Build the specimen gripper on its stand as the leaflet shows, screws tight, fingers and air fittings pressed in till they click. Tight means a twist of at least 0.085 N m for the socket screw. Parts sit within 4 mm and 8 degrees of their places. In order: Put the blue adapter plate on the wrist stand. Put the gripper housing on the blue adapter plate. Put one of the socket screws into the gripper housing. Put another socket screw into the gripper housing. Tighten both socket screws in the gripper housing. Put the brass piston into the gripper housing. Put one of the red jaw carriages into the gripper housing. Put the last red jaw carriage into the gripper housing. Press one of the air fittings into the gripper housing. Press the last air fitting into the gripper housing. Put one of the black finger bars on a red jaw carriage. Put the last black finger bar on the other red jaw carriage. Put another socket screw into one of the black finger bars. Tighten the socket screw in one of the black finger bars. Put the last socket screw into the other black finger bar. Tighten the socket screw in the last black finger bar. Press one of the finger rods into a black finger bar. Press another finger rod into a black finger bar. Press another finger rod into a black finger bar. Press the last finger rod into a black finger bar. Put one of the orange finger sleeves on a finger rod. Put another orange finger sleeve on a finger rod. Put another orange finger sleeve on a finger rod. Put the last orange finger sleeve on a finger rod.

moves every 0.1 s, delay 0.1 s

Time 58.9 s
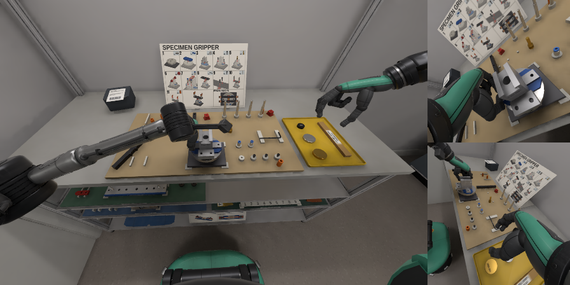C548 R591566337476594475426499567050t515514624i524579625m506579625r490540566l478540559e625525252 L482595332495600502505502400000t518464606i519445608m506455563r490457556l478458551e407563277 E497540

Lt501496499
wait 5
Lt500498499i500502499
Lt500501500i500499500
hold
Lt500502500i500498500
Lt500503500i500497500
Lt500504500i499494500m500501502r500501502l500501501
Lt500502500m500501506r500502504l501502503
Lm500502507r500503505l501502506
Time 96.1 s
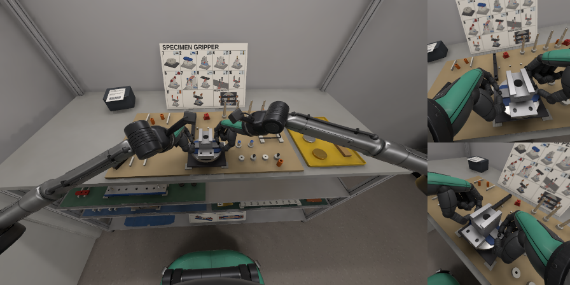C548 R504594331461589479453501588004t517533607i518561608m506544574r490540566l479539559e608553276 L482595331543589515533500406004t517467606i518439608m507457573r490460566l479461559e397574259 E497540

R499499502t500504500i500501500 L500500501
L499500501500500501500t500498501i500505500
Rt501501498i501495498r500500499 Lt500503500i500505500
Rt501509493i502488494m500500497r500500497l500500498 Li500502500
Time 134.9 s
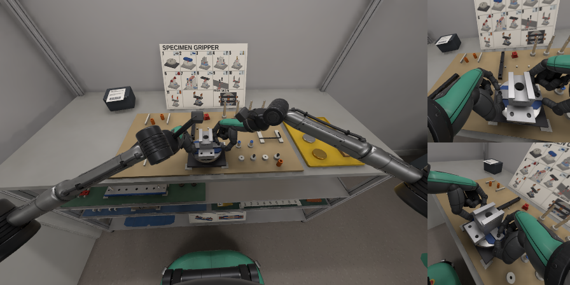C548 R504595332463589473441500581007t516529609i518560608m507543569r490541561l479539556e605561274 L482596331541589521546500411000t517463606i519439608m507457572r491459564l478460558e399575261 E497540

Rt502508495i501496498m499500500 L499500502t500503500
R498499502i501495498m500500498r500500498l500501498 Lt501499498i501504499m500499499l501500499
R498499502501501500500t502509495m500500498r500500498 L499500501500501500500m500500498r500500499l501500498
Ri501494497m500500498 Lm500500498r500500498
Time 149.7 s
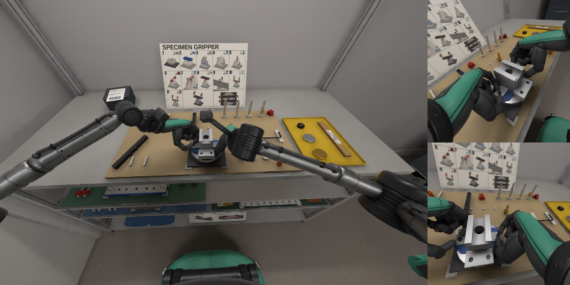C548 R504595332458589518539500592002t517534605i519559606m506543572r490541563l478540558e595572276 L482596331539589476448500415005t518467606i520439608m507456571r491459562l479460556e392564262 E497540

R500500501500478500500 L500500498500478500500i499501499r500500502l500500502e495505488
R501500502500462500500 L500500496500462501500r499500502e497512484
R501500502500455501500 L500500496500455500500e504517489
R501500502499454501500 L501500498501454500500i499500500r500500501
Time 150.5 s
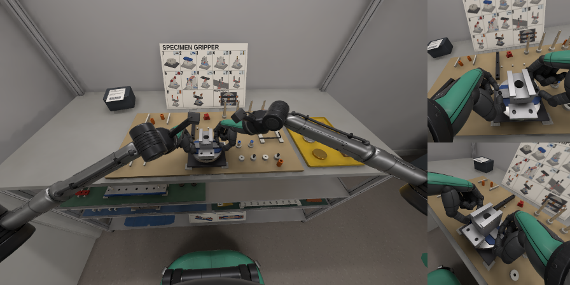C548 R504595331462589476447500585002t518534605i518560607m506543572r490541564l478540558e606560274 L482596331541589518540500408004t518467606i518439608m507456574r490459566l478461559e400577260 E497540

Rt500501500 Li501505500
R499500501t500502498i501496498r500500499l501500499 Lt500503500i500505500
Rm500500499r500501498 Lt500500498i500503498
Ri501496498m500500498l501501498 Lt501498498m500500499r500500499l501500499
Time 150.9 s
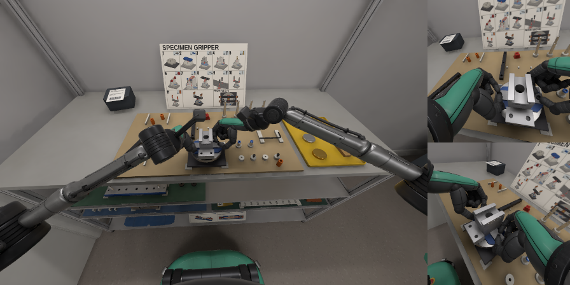C548 R504594332463589473440499580001t518536606i518561608m506543574r490540566l478539559e605560275 L482596332540589522548500412000t517464607i519445608m507456574r490459566l478461560e402578261 E497540

Rt500504498i500497499m500500497r500500498 L501500499500501500500t501496498i501504498m500500498r500500498l501500498
R500500500500503500500i500497499r500500498l500500498 L500500500500503500500m500500497
R500500499499517500500t500505498i500497499l500500499e503505493 L500500501500517500500i501505498l500500498
R501501498499532499500t501506497m500500499l500500499e504512488 L500501502500533501500t501496498i501505497r500500499
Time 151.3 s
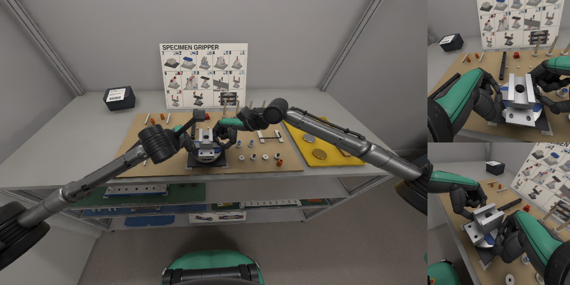C548 R504594332462589474441499581000t518536606i519556606m506543571r490540563l479540557e605560275 L482596332540589521546500411000t518464606i519445608m507456572r490459564l479460558e402578261 E497540

R501501497500542499500t501507497i501496498r500500499 L501502502500542501500t500495498i501506497m500500499r500500498
R500501497501546500500t501507497i501495498m500500499 L501501502499545500500t500494498i501507497m500500499l500500499
R500501498501547500500t501507497i501494498r500501499l500500499 L501501502499546499500m500500498
R500500498500546500500t501508496i501493497m500500499 L501501502500545499500t500493497i502509496
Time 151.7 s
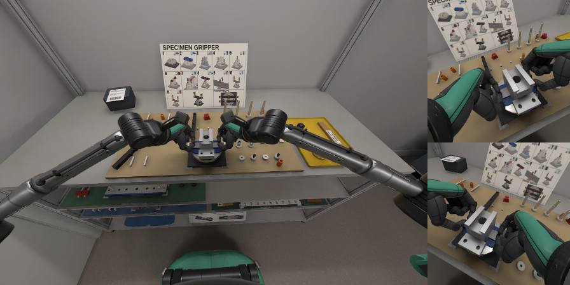C548 R505595332455589497493500600000t517537606i519557606m506543570r490540562l479540556e605566271 L482596332544590495491499400000t518464606i519445608m507456571r490460562l479460557e393569258 E497540

R500500499500532500500t501509495 L501500501501532499500
R500500500500514500500t501509496r500500499 L502500499501514499500i501509495l500500499
R500500499500504500500t501504499i501497499 L502500497t500497499i500504498
R499500498t500499500i500501500r500500501 L501500496t501500500i499500500l500500501
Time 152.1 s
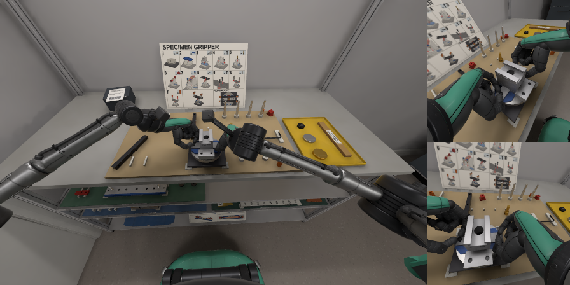C548 R505594332457589518538500593000t517536606i519556607m507543569r490541561l478540555e595574274 L482596332539589477448500414000t518464606i520445609m507456569r490460562l479460556e393566262 E497540

Ri500501500r500500501 L500501496t501502500i500499500l500500501
Rt500497500i500502500 Lt501503500i500498500
Ri500502500 Lt500504500i500498500
Li500497500
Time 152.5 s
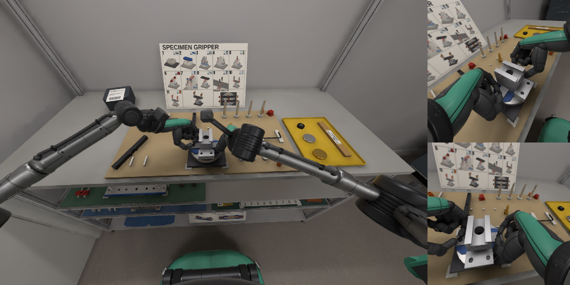C548 R504595332458589518539500592000t517535606i519558607m507543569r490541562l478540555e594574274 L482596332539589477448500414001t518465606i519442608m507456569r490460562l478460557e393566261 E497540

Lt500501500
hold
L500500499500501500500
L500500498
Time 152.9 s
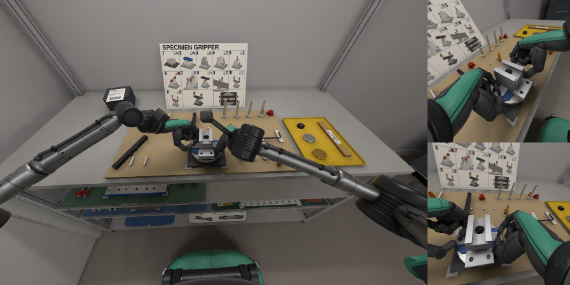C548 R504595332458589518539500592002t518534606i519559607m507543569r490541562l478540555e594574274 L482596331539589477448500414004t518467606i519440609m507456569r490460562l478460557e393566261 E497540

R500500500500499500500 L500500499500499500500
R501500501500485500500e516489495 L499500499499485501500i500501499
R501500501500468500500 L499501497499467501500
R501500501500457500500 L500500496500457500500
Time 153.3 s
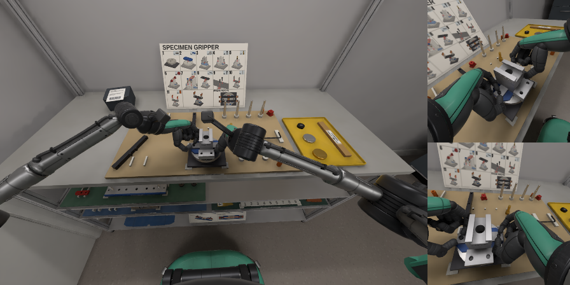C548 R504595332456589514530500595002t518534606i519559607m507543569r490541562l478540555e597573274 L482596331540589479455499411004t518467606i519439608m507456569r490460562l478460557e392566260 E497540

R501500502500453500500 L501500496500454500500i500501500
R501500503500454501500 L501500498500455500500
R500499503500456502500e504480510 L501500499501456500500i500502500
R500499503500467502500t499499501 L501499498501466500500
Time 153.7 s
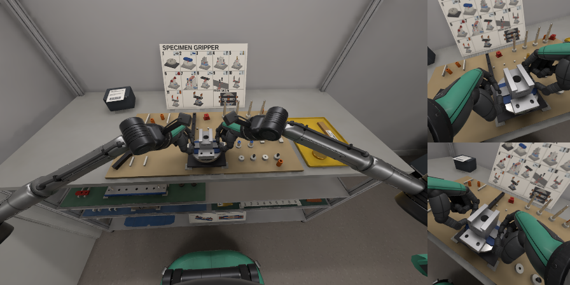C548 R504595331458589485466500594002t518534606i519560607m507543569r490541562l478540555e606563272 L482596331544589507518499402004t518467606i519440608m507456569r490460562l478460557e394572258 E497540

R501498502500484502500 L501499499500483500500
R500499500500495501500i499500500m500500502r500500501l500500501 Li500499500m500500501
Li500498500r500500501
Ri500501501m500500502r500500502l500500502 Lm500500503r500500502l500500501
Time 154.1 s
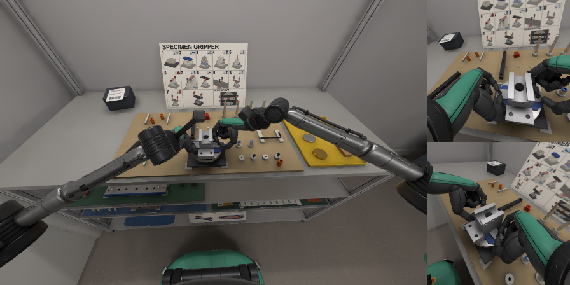C548 R505594331463589473439499580003t517533606i519559607m507543569r490541562l478540556e605560275 L482596331540589521548499412004t518467606i518441608m507456569r490460562l478460557e402577261 E497540

Rt500505500i500496501m500500504r500499504l501499503 L501499500500500501500t499495500i500505500m499500504r500500504l501501503
R499500501 L501499502501499501500i500505500
Ri500495500 L501499502501499501500i500505500
R499500501t500498499i500499499 Li500499499m500500501
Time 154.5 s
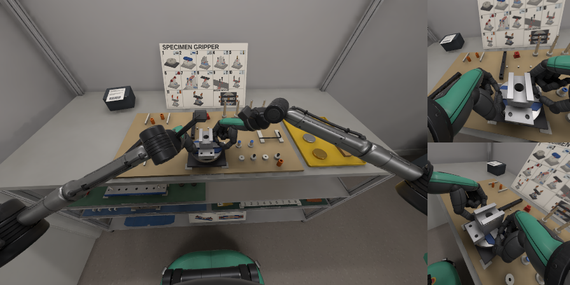C548 R504594332463589473439499580000t518537607i518557608m507543574r490540566l479539559e605560275 L482596331539590522548500412000t518463606i518442608m506456573r490460566l479461559e402577262 E497540

Rt501508495i502492495m500500499r500500498l500501499 Lt501499498i501505497
Rt503517489i504484489m500500497r500500497l500500498 L500500500t502490493i503514492m500500498r500500497l500499498
R500499500501500500500t504523484i505479485l501500497 Lt503482487i505520486m500500497l501500497
Rm500500497r500500497l501500497 Lt503479484i505521484m500500497l501500497
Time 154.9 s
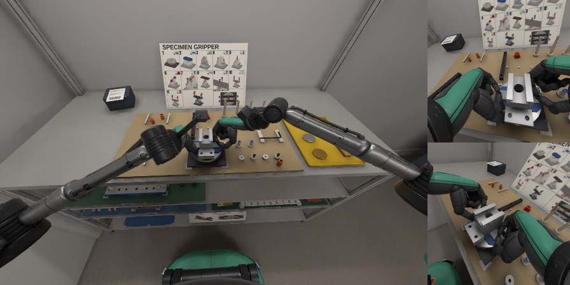C548 R504594332463589473439499579000t518536606i519556608m507543573r490540565l479539558e605560275 L482596331538590522549501413000t517463606i519443607m506456573r490460565l479461559e403577262 E497540

R500500500t502521486i504481487m500500497r500500497 Lt503477484i505523484m500500497r500500497l501500497
Rt501517489i503485490m500500497r500500497l500500498 Lm500500497
Rt501514492i503488493m500500497r500500497l500500498 Lt503479485i505521485m500500497r499500497l500500498
Rt501516490i502486491m500500497l500501498 L501501500t503477482i505523482m500500497r499500497l500500498
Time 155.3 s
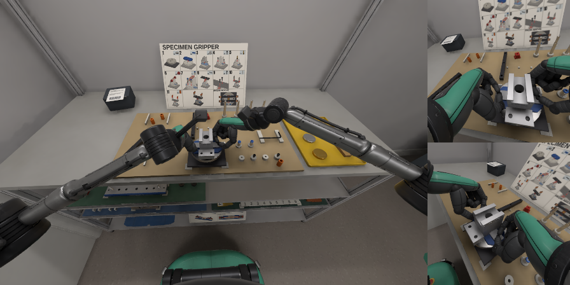C548 R504594332463589473439498579000t518536607i519556608m507543569r491540561l479539555e605560275 L482596332538590522549501413000t518463607i519444608m506456569r491460561l480461555e402577262 E497540

R500501500t502518488i504484489m500500497r499501497l500501498 L501502500m500500497l500500498
Rt502521486i504482487m500500497l500501498 Lm500500497r500499497l500499498
Rt503523484i504480485 Lm500500497
R500502500t503525482i505478483m500501498r500501499l500501499
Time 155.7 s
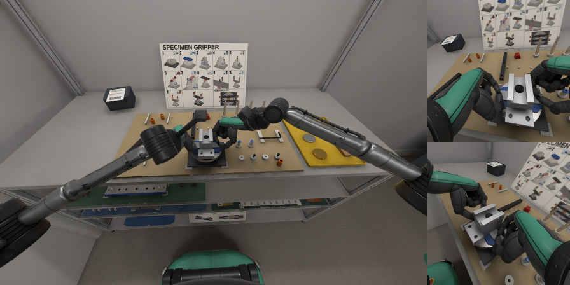C548 R504594332463589474439498580000t518536607i519556608m507543565r490541558l479540552e605560275 L482596332538590522548501413000t518463607i519444608m506456565r490460558l479460553e402577262 E497540

Lm500499498r500499499l500499499
Rm500501499r500501499l500501499
Rm500501499r500501499
Lr500499499l500499499
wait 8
R500502499499510500500 L501502500499510500500e490492496
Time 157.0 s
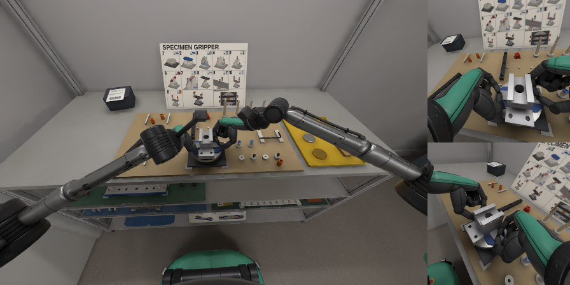C548 R504594332463589474439498579000t518536607i519556608m507545562r490542556l478542551e605560275 L482596332538590522549501413000t518463607i519444608m506455562r490458556l478458551e402577262 E497540

R501502499499519499500 L501502501499520500500
R501502499500523499500 L501502501500523500500
R501502499500522500500 L502502501500522500500
R501501499500514500500 L502501500500514500500
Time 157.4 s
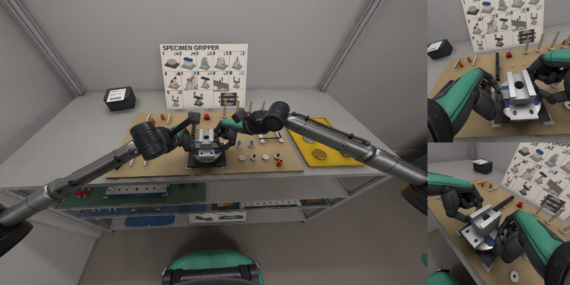C548 R504594332458589482458499591000t518536607i519556608m507545562r490542556l478542551e607560273 L482596332542590513528501404000t519463607i519444608m506455562r490458556l478458551e397573260 E497540

R500501500
R500501500500501500500
hold
hold
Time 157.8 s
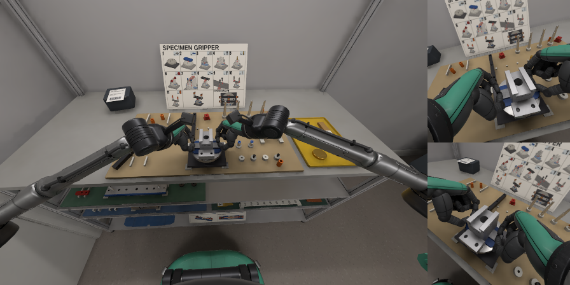C548 R504594332456589487470499595000t518536607i519556609m507545562r490542556l478542551e607561272 L482596332544590508516501401000t519463607i519445608m506455562r490458556l478458551e394571258 E497540

R500502499500510500500 L503502500500510500500
R500502499500519500500 L503502500500520500500
R500502498500523500500 L503502500500524500500
R500502498500522500500 L503502500500523500500
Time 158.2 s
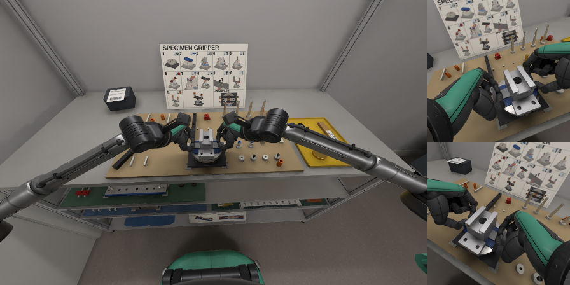C548 R504595332455589494483498599000t518536607i519556609m507545562r490542556l478542551e607563272 L482596332544590502502501400000t519463607i519444608m506455562r490458556l478458551e393569258 E497540

R500502499500514500500 L503502499500514500500
L503502498500505500500
hold
L503502498
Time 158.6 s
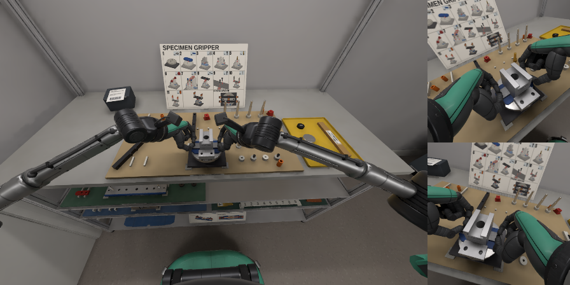C548 R504595332454589504504498600000t517536607i519556609m507545562r490542556l478542551e604566272 L482596332544590493482501402000t519463607i519444608m506455562r490458556l478458551e391567258 E497540

hold
hold
R500502499499510500500e494503505 L503502499500511500500
R500502498499520500500 L503502499500520500500
R500502498500523500500 L503502499500523500500
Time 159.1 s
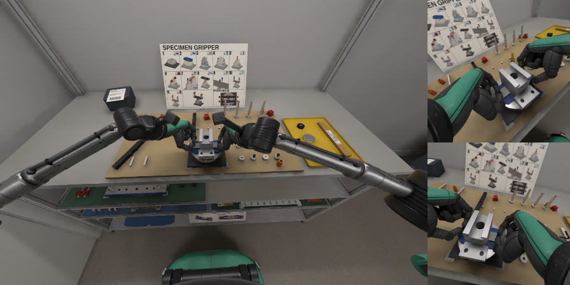C548 R505594332454589507514499599000t517536607i519556609m507545562r490542556l478542551e603566273 L482596332543590488472501404000t520463607i519445608m506455562r490458556l478458551e391566259 E497540

R500501498500522499500 L504502499500522500500
R500501498500514499500 L504501498500515500500
hold
hold
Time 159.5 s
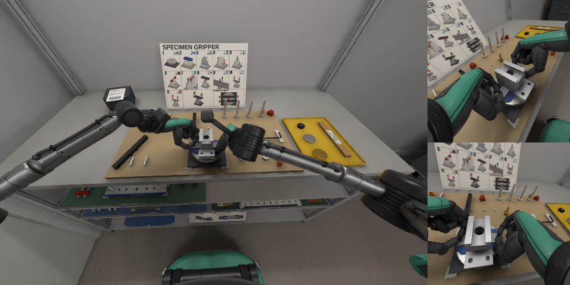C548 R505594332458589519538498593000t517537607i519556609m507545562r490542556l478542551e596571276 L482596332539589478449501414000t520463607i519445608m506455562r490458556l478458551e393565262 E497540

hold
hold
R500501498t502513492i502487492 L502501497t499487492i502512492
Rt501500500i500499500 L502500496t500499500i500501500
R499500498t500499500i500501500 Lt500501500i499499500
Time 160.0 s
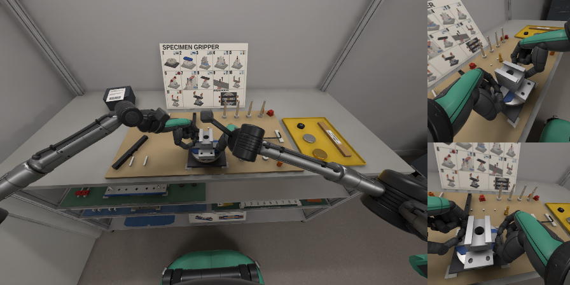C548 R505594332458589519538498593000t517537607i519556609m507545562r490542556l478542551e596571276 L482596332539589478449501414000t520463607i519445608m506455562r490458556l478458551e392565262 E497540

Rt500498500i498502500 Lt501502500
Rt499497500i499502499 Lt501503500i500498499
Rt500496500i499502499 Lt501504500i500498500
Ri500504499 Lt500504500i499496500
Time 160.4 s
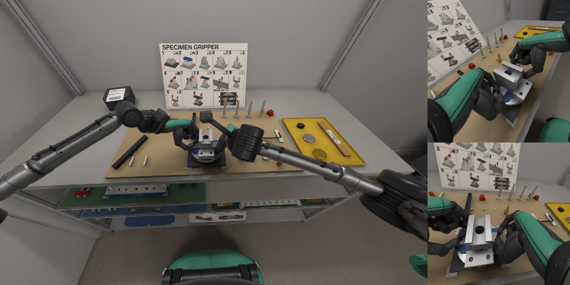C548 R504594332458589518538499593002t517535607i519558609m507545562r490542556l478542551e595572276 L482596331539589478449501414001t520465607i518442608m506455562r490458556l478458551e392565262 E497540

Ri500503500
R501500500500497500500 L499500500500497500500m500500502r500501502l500501501
R501501501499481500500 L498501499499481501500t499500500m500501506r500503503l501503503
R501501502499463500500m500500501e531477487 L497501498498464501500t498499500m500502507r500501506l500501504
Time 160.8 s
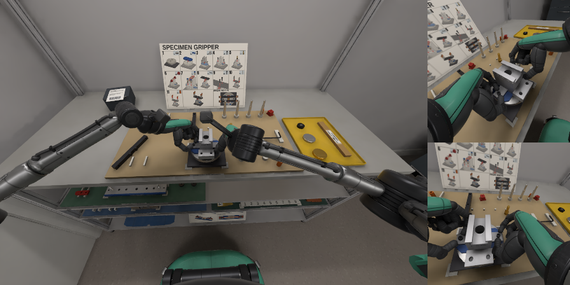C548 R504594332458589518536499593006t517532607i518562608m507545562r490542556l478542551e596571276 L482596331539589478450501413007t520468607i518439608m506455563r490458556l478458551e392565261 E497540

R502501502499455501500r500500501 L499500497499455500500i500501500m500501507r500501504l500501503
R502500503499454501500t499499501 L501499497500453500500m500500505l500500502
R501500504499455501500e510478504 L501499499501455500500m500500502r500500502l501500502
R500500504500458502500t499499501i499501501e500484511 L501499500501457500500m500500501r500500502
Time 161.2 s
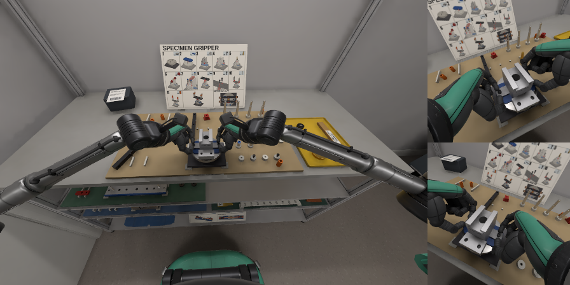C548 R504595331457589489477500597006t518532606i518561608m507545563r490542557l478542551e606562273 L482596331544590502508499400005t518467607i518439608m506457571r490460561l478460555e392569259 E497540

R500499503500472502500e496494509 L501499500501471500500m500500501r500500503l500500502
R500499501500488502500t499499501 L501499499500488500500m500499502
Ri500501501 Lr500500502l500500502
Rt499499500 L500500499
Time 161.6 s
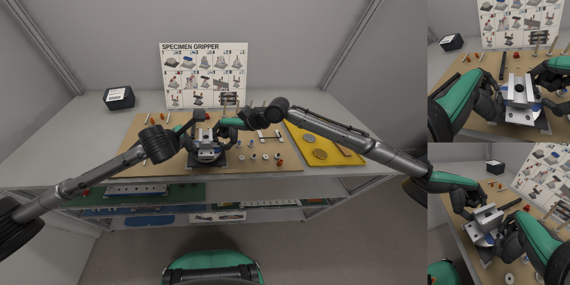C549 R505594331463589473440499580007t517532607i518562609m507545563r490542557l478542551e606558275 L482596331540589521548500412004t518467607i518439608m506457573r490460564l478460557e401575262 E497540

Ri500499500 Lm500500501
Ll500500501
R499501501t501505500i501494499m499498511r500498509l501497509 Lt500496500i501505500
Ri501494499 L500501501t500495500
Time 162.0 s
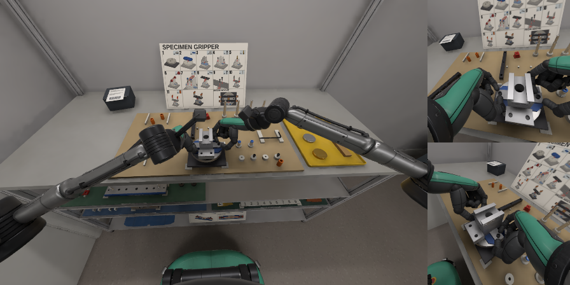C548 R505594331463589473440499580007t517531607i518561609m507545564r490542557l478541551e606558275 L482596331539589521548499412004t518467607i518439608m506457574r490460565l478460559e401575262 E497540

R498500501501500500500i501494499 L500501501501500501500i501505500l501501501
R499500501t500502500i500499500 Li500505500
Rt500498499i500499499 Lt500501499i500503499
Rt500505496i501493496m500501499r500500499l500501499 Lt500499498i501504497m500500499r500500499l500500499
